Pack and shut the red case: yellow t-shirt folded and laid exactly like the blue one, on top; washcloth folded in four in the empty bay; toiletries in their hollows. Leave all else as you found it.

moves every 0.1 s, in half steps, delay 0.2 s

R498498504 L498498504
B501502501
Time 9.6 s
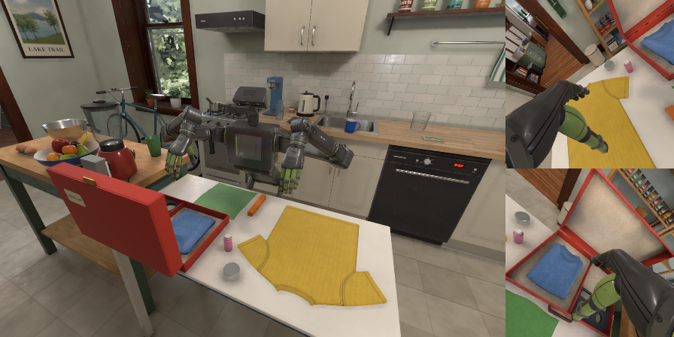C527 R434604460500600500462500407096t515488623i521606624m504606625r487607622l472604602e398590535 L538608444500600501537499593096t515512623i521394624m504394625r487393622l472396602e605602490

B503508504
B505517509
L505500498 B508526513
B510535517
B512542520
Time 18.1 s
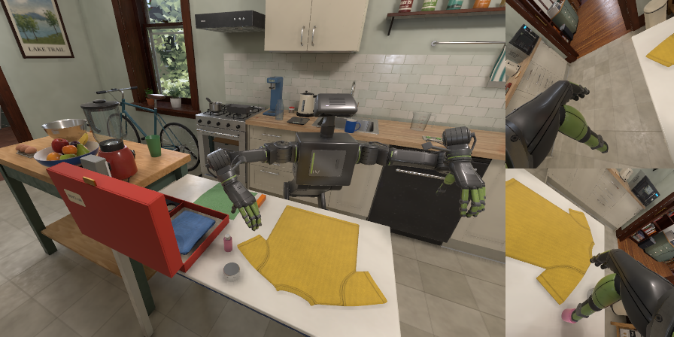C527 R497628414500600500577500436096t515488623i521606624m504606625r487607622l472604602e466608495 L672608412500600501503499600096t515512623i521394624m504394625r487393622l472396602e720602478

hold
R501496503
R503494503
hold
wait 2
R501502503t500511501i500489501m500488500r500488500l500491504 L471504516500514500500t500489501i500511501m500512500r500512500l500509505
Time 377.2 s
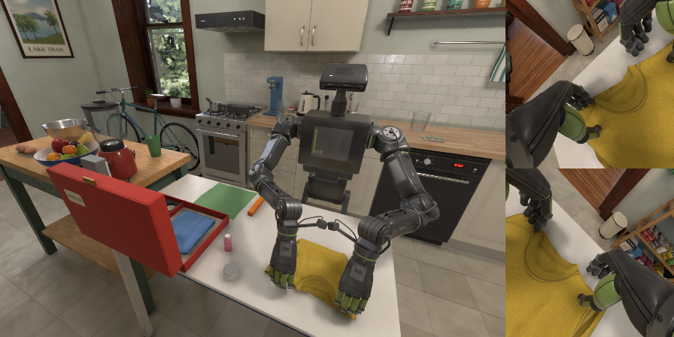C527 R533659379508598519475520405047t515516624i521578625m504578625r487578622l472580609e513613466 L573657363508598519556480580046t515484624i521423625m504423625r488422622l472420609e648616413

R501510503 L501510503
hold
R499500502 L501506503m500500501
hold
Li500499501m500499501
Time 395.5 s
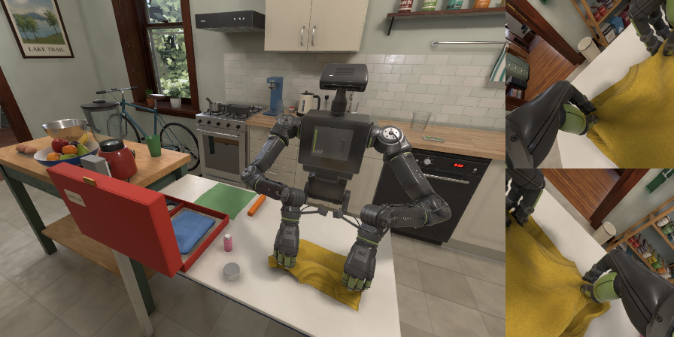C527 R536655389501600505475505403002t516534625i522551626m506552626r487548622l472549609e504621477 L579654371502600504557495582002t516464624i521447626m504447627r487452622l473451609e662619417

R502474505 L500474504505500498500
R502476505503500497500 L500476504505500498500
R500484504 L500484504503500497500
Li496530484
hold
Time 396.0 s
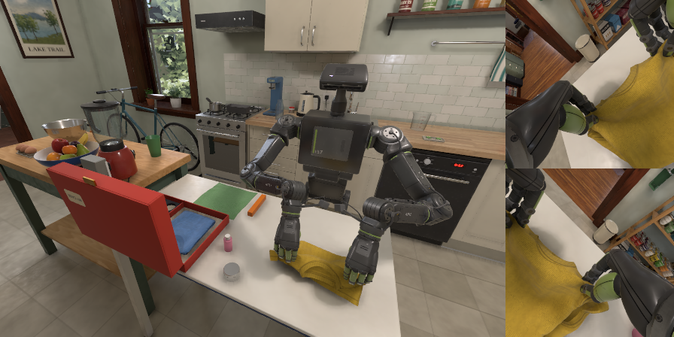C527 R536649390504600509475510404002t516534625i522551626m506552626r487548622l472549609e504617475 L579647372504600509557490582002t516464624i521447626m504447627r487452622l473451609e661617415

R499498502
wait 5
R499500502 L500500500
R498512499497500501500 L500512500497500503500
R496526498494500504500 L499526497492500503500
R496532498491500505500 L499532497492500503500
R497534497492500503500 L500532496491500505500
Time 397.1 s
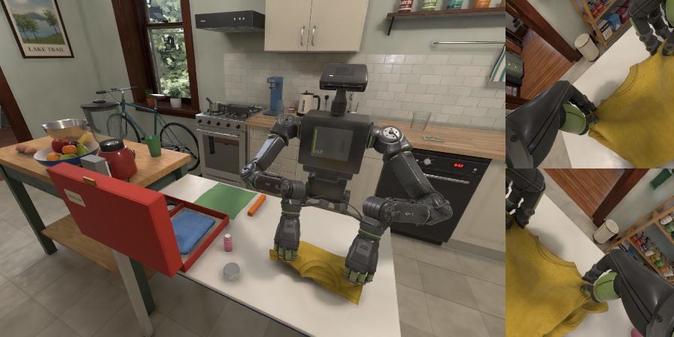C527 R536649390504600508475509404002t516534625i522551626m506552626r487548622l472549609e504618475 L579648372504600509557491582002t516464624i522447626m504447627r487452622l473451609e661617415

R497534497492500503500 L500532496491500505500
R497530497492500503500 L499530497492500503500
R498518499495500502500 L498518499495500502500
hold
hold
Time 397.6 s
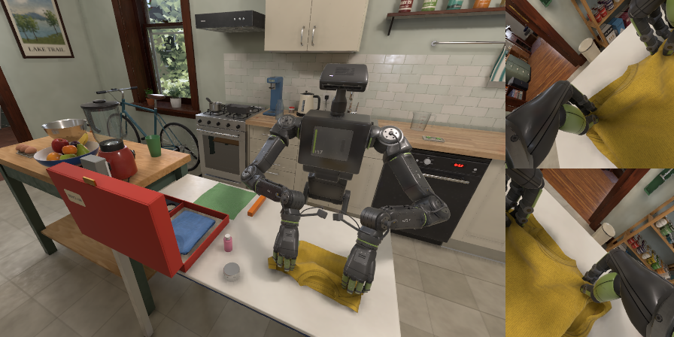C527 R535659388500600501475501403002t516534625i522551626m506552626r487548622l472549609e505622478 L579657370501600501557499582002t516464624i522447626m504447627r487452622l473451609e663621418

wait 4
Ri496472485 Li496529485
Rt503537481i497481491m499493495r500504500l499505501 Lt504466483i497520491m501510494r499495500l499495501
Rt500512494i499502498m498508498r499515501l498514501 Lt500490495i499500498m500494498r499484500l498484501
Rt499491499i499518500m498515499r499525501l499520500 Lt499511500i499484499m500480500r500479501l499476500
Rt499484500i499519499m499518499r500517500l501519499 Lt499517501i499481500m500484499r500481500l500483499
Rt499481501i499519498m499515500r502509498 Lt499519501i499482498m500486499r501489499
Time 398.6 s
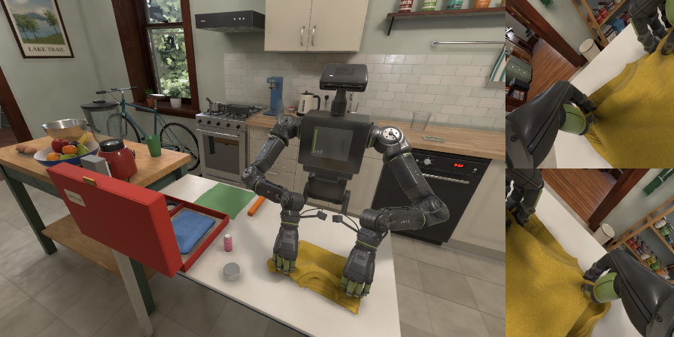C527 R535660388500600501475501403005t516537624i522556626m505558625r486558623l471558610e505623478 L579658370500600500557500582005t516463623i522444627m504442626r486442622l471441610e663622419

Rt499491500i500508499m500507500r501503499l501507499 Lt500509501i500492499m500496499l501495499
Rt500498500i500501500m500501500 Lt500502500i500499499
Rt500502500 Lt500499500i500502500m500501500
Rr500501500
Lt500499500
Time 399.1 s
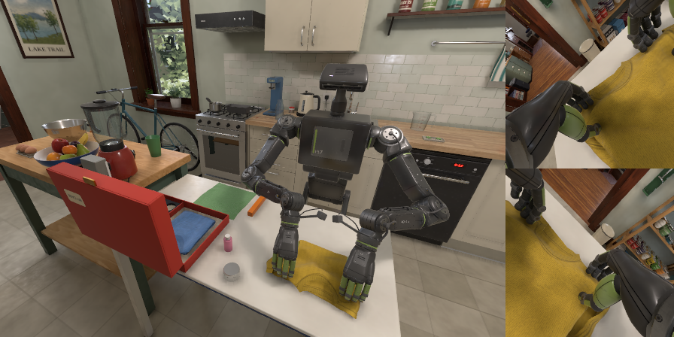C527 R535660388500600501475501403038t515520624i521574625m504573625r487572622l472575609e505623478 L579658370500600500557500582039t515480624i521426625m504427625r488428622l472425609e663622419

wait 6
R499492502 L501490503
R499484502 L501482503
R498474504 L502474501
R494468504499502502500 L503470499
R486474503500512500500 L501474492501498498500
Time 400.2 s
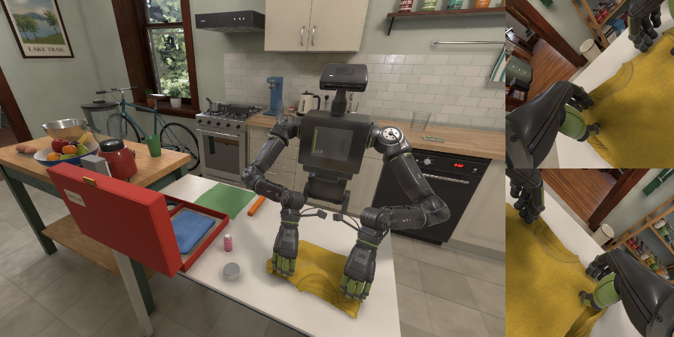C527 R535658388500600501475501403036t515521624i521573625m504573625r487573622l472575609e505622478 L579657370500600500557500582037t515479624i521427625m504427625r488427622l472425609e663621418

R480484502503522499500 L496482483503496499500
R478488501503528499500 L494488478503496499500
R477488499503528499500e506488485 L495490476503496497500e482482486
R477490499504528500500 L496488479503496497500
R477488499504528502500 L495488481505496498500
